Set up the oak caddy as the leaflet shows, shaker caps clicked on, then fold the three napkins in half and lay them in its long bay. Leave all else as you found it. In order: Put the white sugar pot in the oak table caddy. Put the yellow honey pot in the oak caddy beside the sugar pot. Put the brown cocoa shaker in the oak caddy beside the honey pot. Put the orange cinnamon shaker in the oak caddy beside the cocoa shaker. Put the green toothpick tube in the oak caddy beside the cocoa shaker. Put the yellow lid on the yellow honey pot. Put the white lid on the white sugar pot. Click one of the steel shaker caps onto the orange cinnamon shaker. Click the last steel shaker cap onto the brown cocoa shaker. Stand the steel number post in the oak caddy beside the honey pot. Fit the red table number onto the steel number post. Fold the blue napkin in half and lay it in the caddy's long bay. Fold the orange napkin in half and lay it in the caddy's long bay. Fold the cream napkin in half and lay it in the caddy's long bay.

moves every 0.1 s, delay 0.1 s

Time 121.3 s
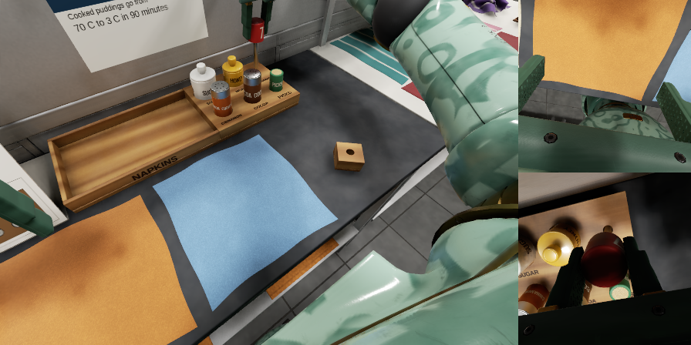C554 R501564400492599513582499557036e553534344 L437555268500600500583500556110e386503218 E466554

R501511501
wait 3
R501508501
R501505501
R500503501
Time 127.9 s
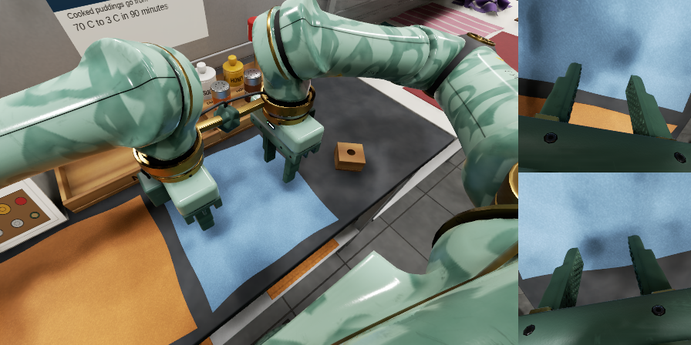C554 R511586318500600500444500583045e578551338 L478586296500600500556500417045e414541265 E466554

E572500
E583500
E571500
hold
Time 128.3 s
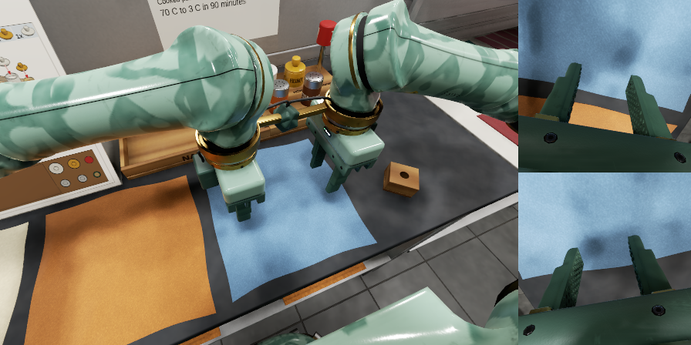C554 R537586310500600500473500596045e607551308 L498586300500600500527500404045e427541291 E484554

hold
hold
hold
hold
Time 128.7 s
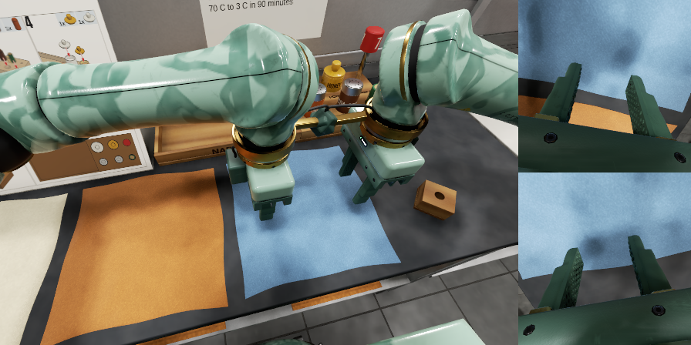C554 R542586308500600500480500598045e612551300 L503586300500600500520500402045e432541296 E488554

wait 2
R500509501 L499509500
R500518502 L499518501
R500521501 L500521501
R500517500 L500517501
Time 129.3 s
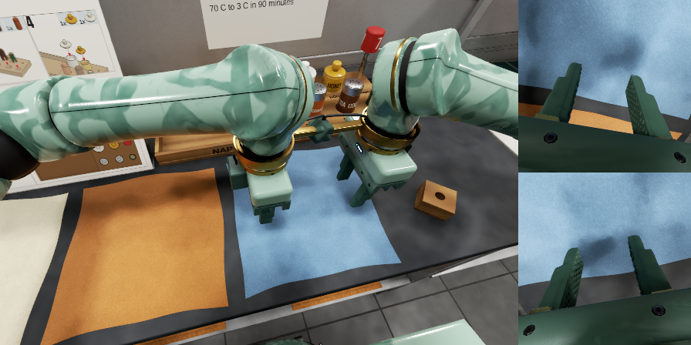C554 R542592308500600500480500598045e612555299 L503592301500600500520500402045e431546296 E488554

R500512499 L500512499
R500508499 L500507499
R500505500 L500505500
R500503499 L500503500e500508499
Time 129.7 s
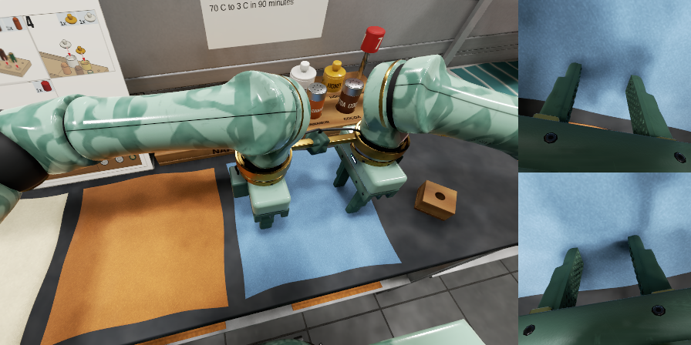C554 R542596308500600501480499598045e612558298 L503596301500600500520500402045e431549295 E488554

L500502500e500506499
R500503499499500500497
hold
R500503499
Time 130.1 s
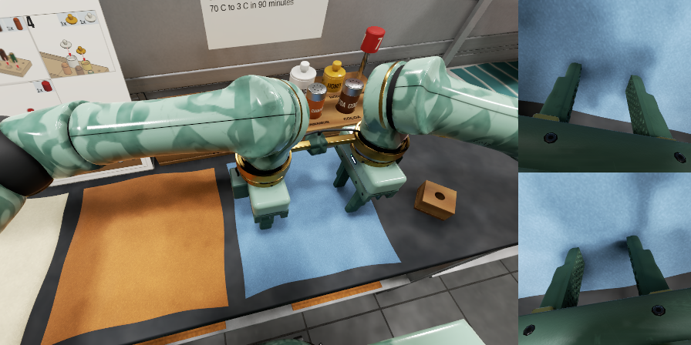C554 R542596309500600501480499598043e612558298 L503597301500600500520500402045e432551295 E488554

hold
L500499500500500500497
hold
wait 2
R500502499499500500495 L500501499500500500497
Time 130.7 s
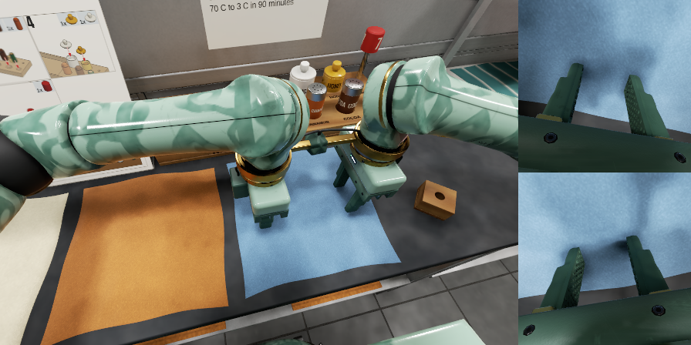C554 R542596309500600501480499598043e612558298 L503597301500600500520500402042e432551295 E488554

R500502499499500500490 L500501499500500500492
R500502498
R500502498499500500494 L500501500500500500493
hold
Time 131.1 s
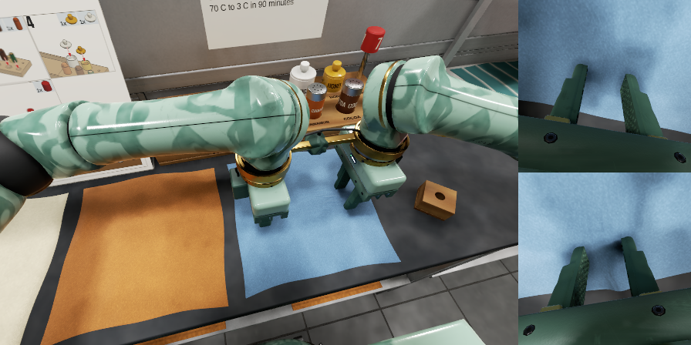C554 R542596309500600501480499598033e612558298 L503597301500600500520500402035e431551295 E488554

hold
R500502498499500500495 L500501500500500500496
hold
R500502498499500500494 L500500500500500500494
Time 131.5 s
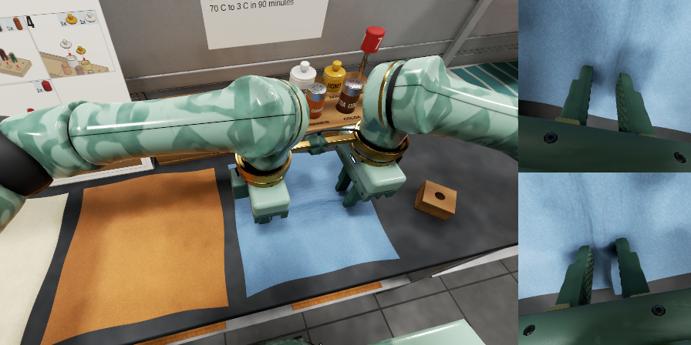C554 R542596309500600501480499598023e612558298 L503597301500600500520500402024e431551295 E488554

hold
R500502498499500500495 L500501499500500500495
hold
hold
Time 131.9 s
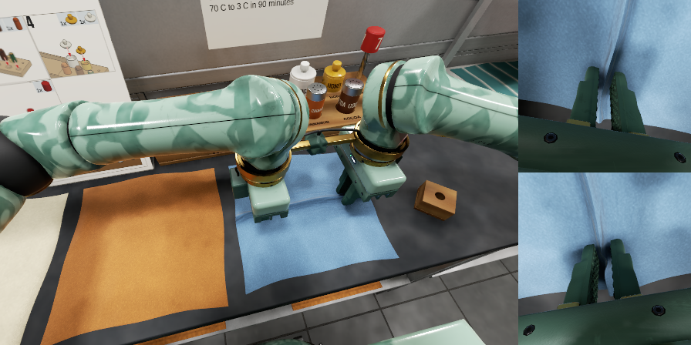C554 R542596309500600501480499598014e612558298 L503597301500600500520500402014e431551295 E488554

R500502499499501500495 L500500500500500500496
hold
R501502498499500500497 L500501500500500500497
hold
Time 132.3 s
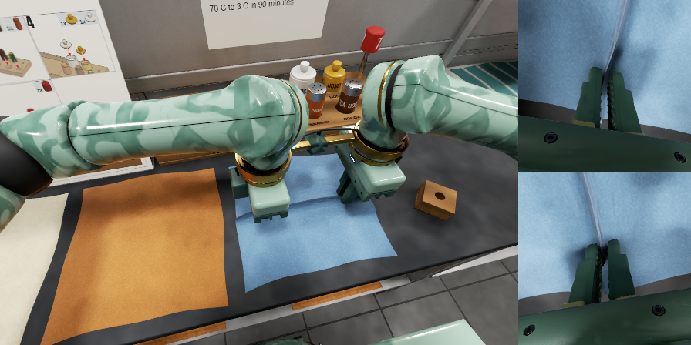C554 R542596309500600501480499598008e612558298 L503597301500600500520500402009e431551295 E488554

R500502498499500500505 L500500499500500500505
R500502499499500500495 L500501499500500500495
hold
hold
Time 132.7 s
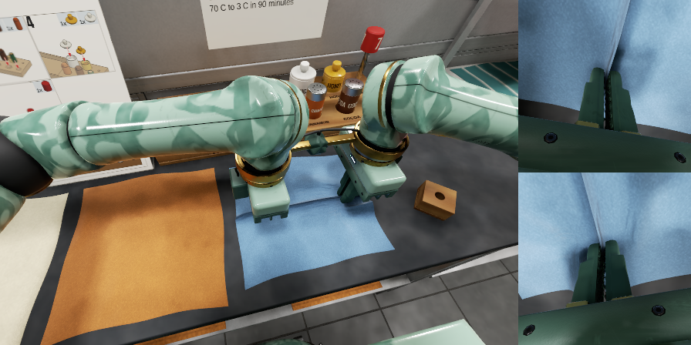C554 R542596309500600500480500598002e612558298 L503597301500600500520500402002e431551295 E488554

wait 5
R501499499 L500498500
R501496499 L500494500
R500490499 L500488499
R500485499 L499485499
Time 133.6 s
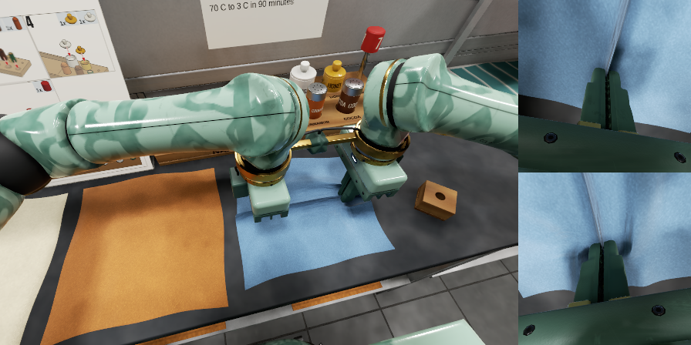C554 R542596308499600500480500598002e612557298 L503596301500600500520500402002e431550295 E488554

R500482500 L499483499
R500483500 L500484500
R500489500 L500489499
hold
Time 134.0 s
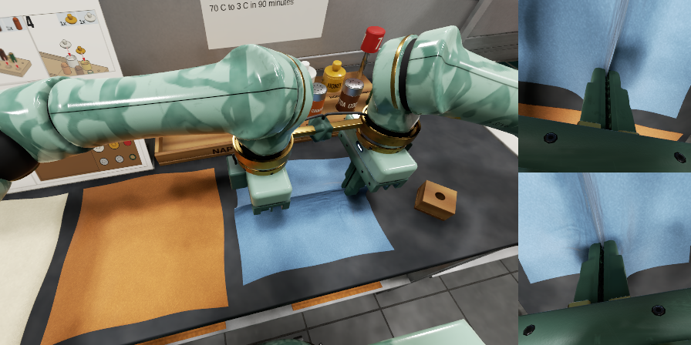C554 R542589308499600500480500598002e612552300 L503589301500600500520500402002e431544296 E488554

hold
hold
hold
R501490499e498496502 L500490500
R501480499 L500480500
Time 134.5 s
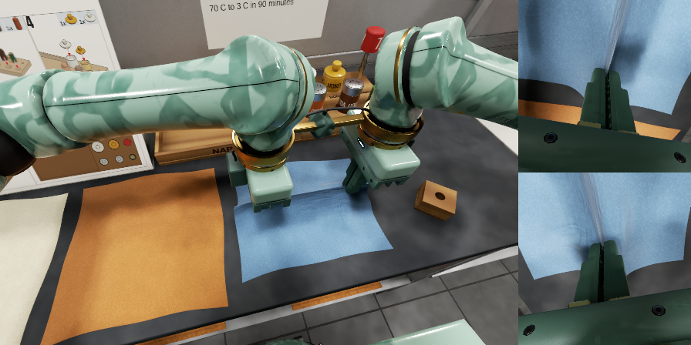C554 R542588308500600500480500598002e612551300 L503588301500600500520500402002e431542296 E488554

R500473500 L500473499e501480501
R500470500 L499470499e501478500
R500468500500500499500e499470504 L499469499e501475499
R500468499e499467502 L500469499e502473499
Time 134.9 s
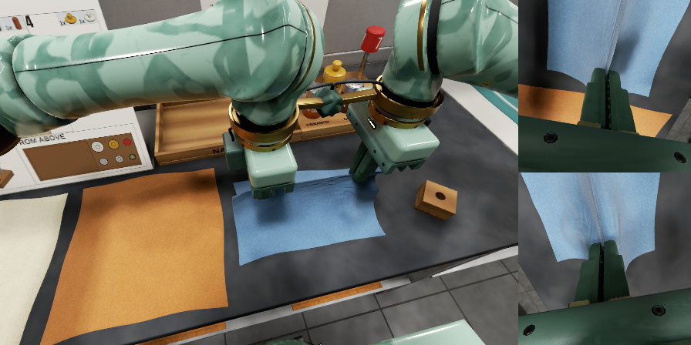C554 R542578308499600500480500598002e611544302 L503578301500600500520500402002e431535296 E488554

R500470499e500469500 L500470499e502475498
R500472500e500472498 L500472499e502477498
R500475500e501474497 L500475499e502480497
R500479499e501476496 L500479499
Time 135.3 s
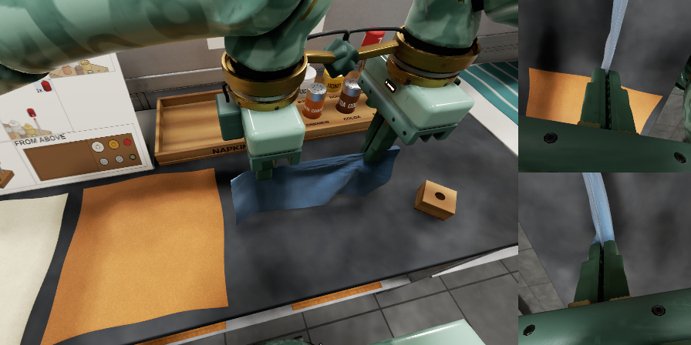C554 R542565308500600500480500598002e611531302 L503565301500600500520500402002e432524295 E488554

R500484499e501484497 L500484499
R500489500 L500490500
R500494500 L500495500
hold
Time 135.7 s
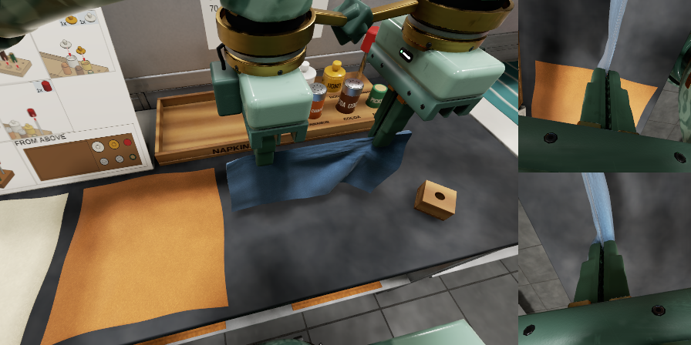C554 R542558308500600500480500598002e611524301 L503558301500600500520500402002e432519294 E488554

hold
hold
hold
hold
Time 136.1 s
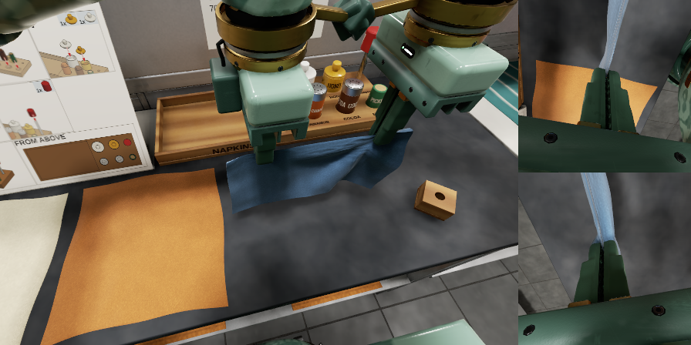C554 R542557308500600500480500598002e611523301 L503558301500600500520500402002e432518294 E488554

hold
hold
R500499500 L499499500
R494498503502500501500 L494497501502500501500
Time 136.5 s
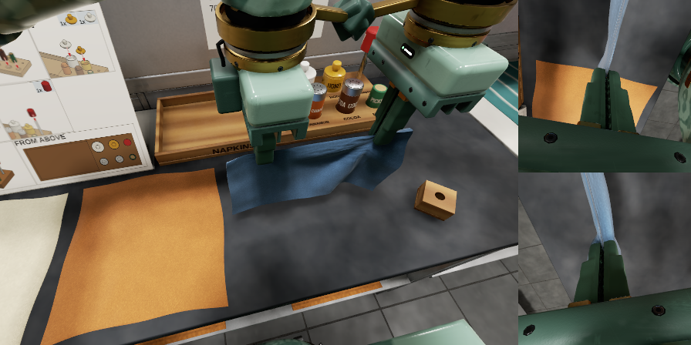C554 R542557308500600500480500598002e611523301 L503558301500600500520500402002e432518294 E488554

R487497506504500501500 L487496503504500501500
R479495509506500501500 L479494507506500501500
R474493511507500501500 L473493510507500502500
R470492512509500502500 L470492513508500502500
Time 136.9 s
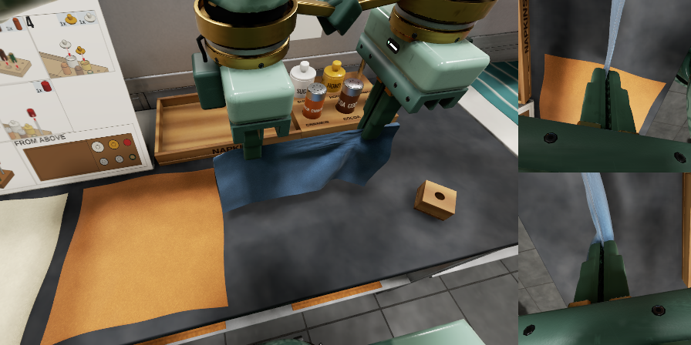C554 R537556311499600505480495598002e606522304 L498556302500600505520505402002e428517293 E488554

R469492513510500502500 L468492514509500503500
R469492515510500502500 L469492516510500503500e476500492
R471493519511500503500 L472493518511500503500e478503493
R475495523512500503500 L475495522511500503500e482507495
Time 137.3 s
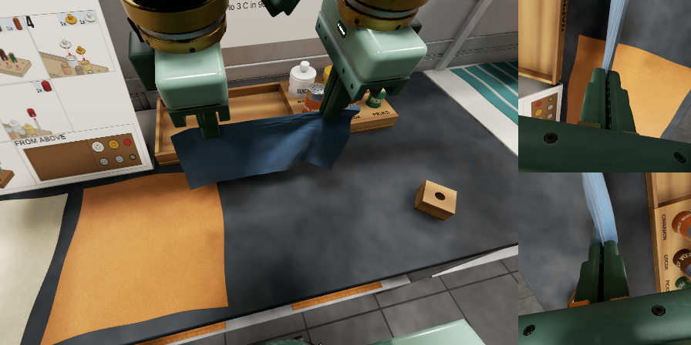C554 R524553317497598518480482596002e595519311 L485553309496598518519519404002e417516290 E488554

R478497527513500503500 L478496527512500503500
R479497530513500503500e483512509 L480497530513500503500
R481498531513500503500e483517509 L482498531513500503500
R483500532513500503500e487517507 L484499531513500502500
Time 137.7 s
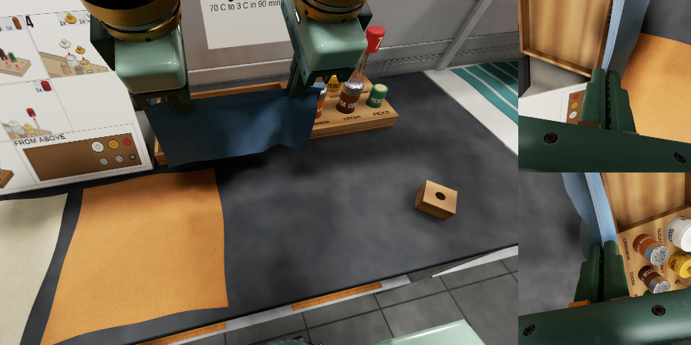C554 R513551330493593536481463591002e585523316 L474551322492593537518538409002e410521288 E488554

R486501533512500503500e488520506 L486500532512500502500
R488502534511500503500 L488502533510500502500
R490504535510500502500 L491504534509500502500
R492505536509500502500 L493504535509500502500
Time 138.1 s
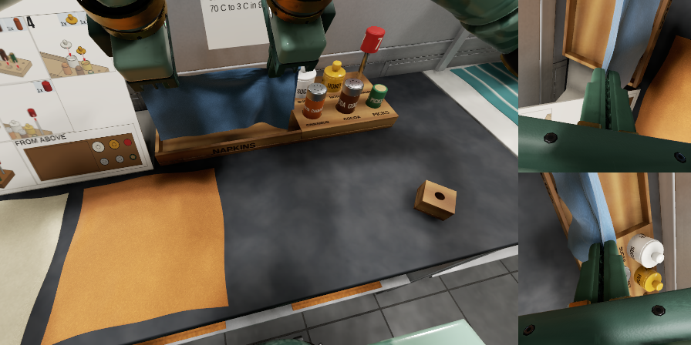C554 R508552342490587549483450585002e581530318 L469552334490586549517550415002e409529289 E488554

R493505535508500502500 L494504535508500501500e509531505
R493506535508500502500 L494505535508500501500e511532505
R493506536509500502500 L494505535509500501500e511529503
R493505536509500502500 L494505535509500501500e511525502
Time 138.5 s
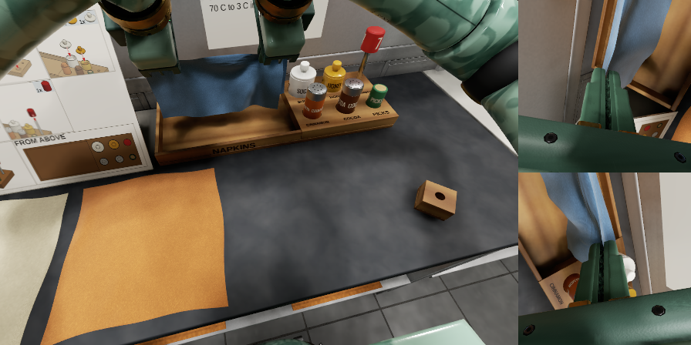C554 R504554359488580559484440578002e575542319 L465554351488579560516561422002e413543291 E488554

R493504534509500502500 L494504533508500502500
R494505530508500502500 L495504530507500502500
R495504527507500502500 L496503526507500501500
R496502519505500501500 L497502519506501500500
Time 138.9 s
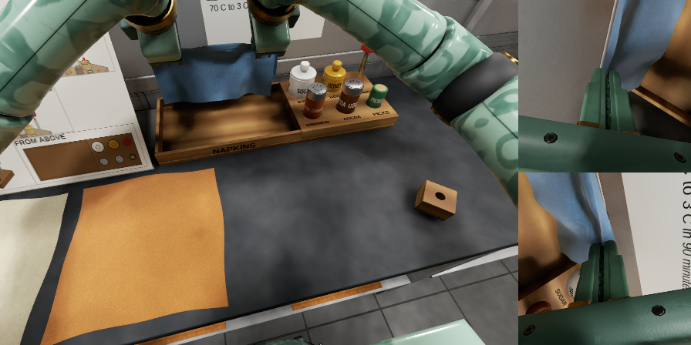C554 R501557373486573567485431571002e571549318 L462557365485573567514569429002e417549292 E488554

R497501512 L499501512504501500500
R499500506502500500500 L500500506
hold
hold
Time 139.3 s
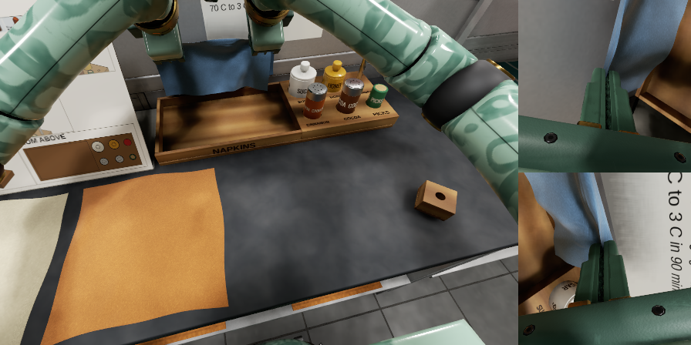C554 R500557378486570570485429569002e570550319 L461558370486570570514572432002e417550292 E488554

hold
hold
hold
L501499499
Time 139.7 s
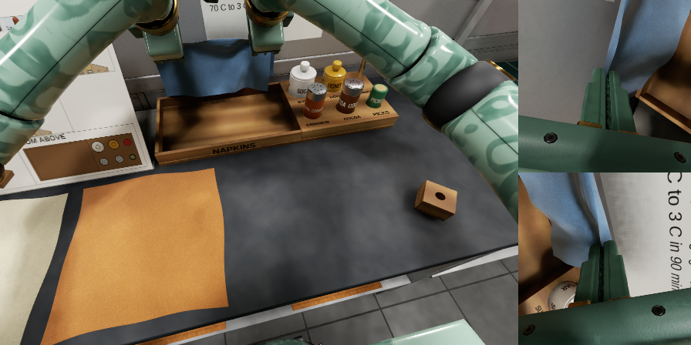C554 R500557378486570570485428568002e570550319 L461558370486570570514572432002e417550292 E488554

hold
hold
hold
hold
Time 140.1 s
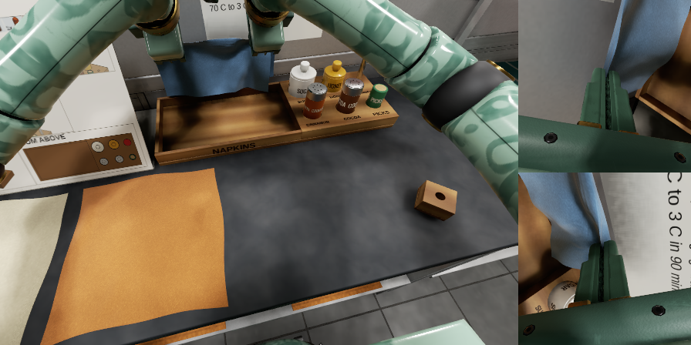C554 R500557378486570570485428568002e570550319 L461558370486570570514572432002e417550292 E488554

hold
hold
hold
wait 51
R500503499 L501502498
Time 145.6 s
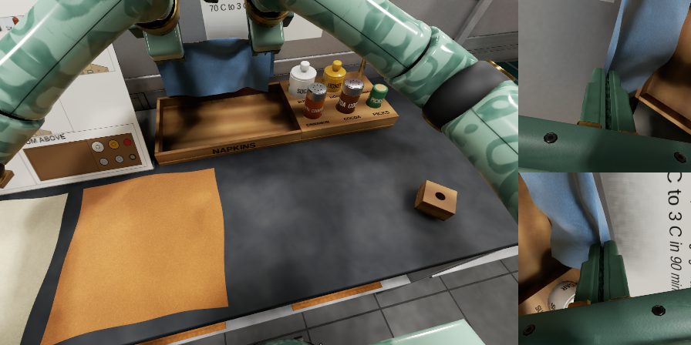C554 R500557378486570570485428568002e570550319 L461558370486570570514572432002e417550292 E488554

R500507498 L501506497499500500500
R501511497499500500500 L500511497
R502513496498500500500 L500514496498500499500
R502514492497500500500 L502515493497500499500
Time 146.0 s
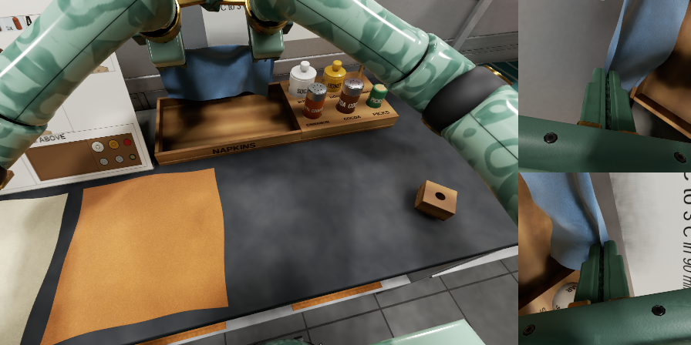C554 R501561377486571569486429569002e571551318 L462561369486570570514571431002e417551291 E488554

R502514489496500499500 L502514490496500499500
R503514487495500499500 L502513487496500499500
R502512486495500499500 L503512486495500499500
R503511485494500498500 L503512486494499499500
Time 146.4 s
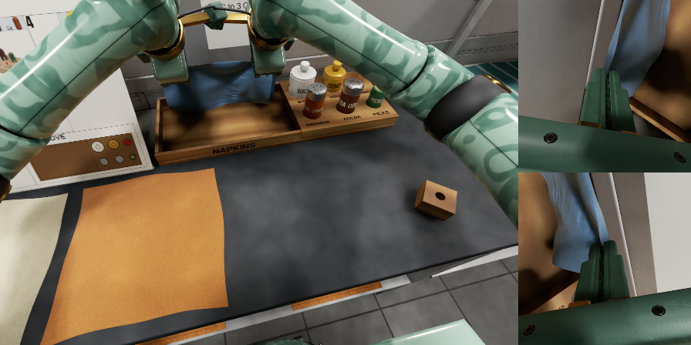C554 R502568372486575564485434574002e573554317 L463568364487575565515566426002e416555290 E488554

R503511485494500498500 L503511485493500499500
R503511485493500499500 L503512485493500499500
R503512485493500499500 L503512485493500499500
R504512485493500498500 L503512485493500499500
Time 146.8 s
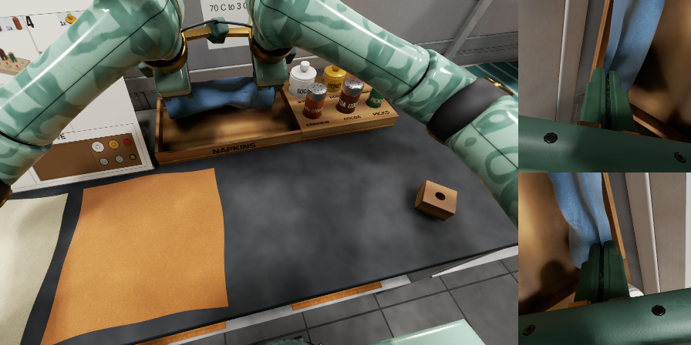C554 R503572367488581558484441579002e574555317 L464573359488581558516559421002e415556290 E488554

R503511485493500498500 L503512485493500498500
R503511486493500498500 L503512485493500498500
R503512486493500498500 L503512485493500499500
R503512486493500499500 L503511486493500499500
